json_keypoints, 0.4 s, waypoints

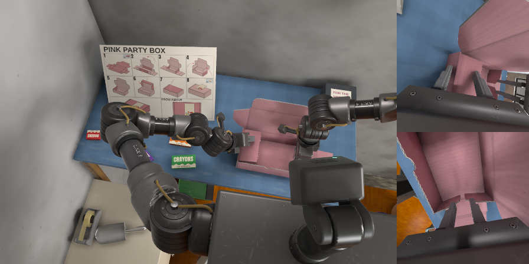R 450 -76 67, 0 1 -100, 100 -5 0, 32. L 479 117 73, 48 -46 -75, -4 -86 50, 50. Base. Camera -80 164 1194, 45 10 -89, 16 -99 -3
{"right": {"points": [449.5, -77.4, 187.2, 424.1, -74.8, 67.1, 475.8, -77.3, 67.3]}, "left": {"points": [421.9, 172.3, 162.9, 477.9, 87.4, 90.4, 480.7, 147.5, 55.5]}, "base": [0.0, 0.0, 0.000]}

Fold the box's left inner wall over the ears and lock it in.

{"right": {"points": [451.0, -80.0, 175.5, 422.7, -78.3, 55.6, 478.8, -81.1, 55.4]}, "left": {"points": [421.9, 131.8, 143.1, 479.2, 86.3, 43.6, 481.6, 143.4, 35.7]}}
